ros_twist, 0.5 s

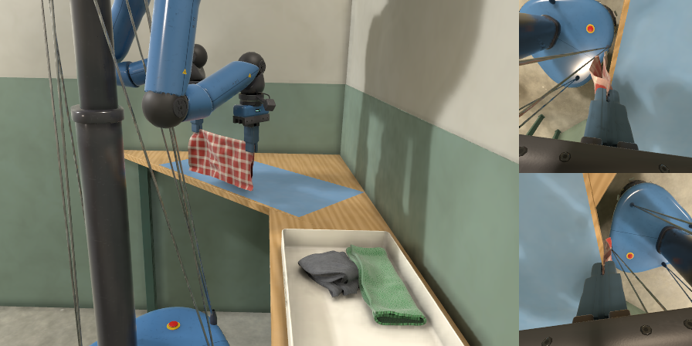R 274 -101 968, 2 1 -100, -94 -35 -3, 2. L 186 139 987, 0 0 -100, 94 34 0, 2. Base. Camera -195 -1195 1241, 40 87 -28, 91 -41 2

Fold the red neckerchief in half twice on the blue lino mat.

right_twist: {linear: {x: 0.000, y: 0.000, z: 0.000}, angular: {x: 0.00, y: 0.00, z: 0.00}}
right_gripper: {position: 0.000}
left_twist: {linear: {x: 0.000, y: 0.000, z: 0.000}, angular: {x: 0.00, y: 0.00, z: 0.00}}
left_gripper: {position: 0.000}
cmd_vel: {linear: {x: 0.000, y: 0.000}, angular: {z: 0.000}}
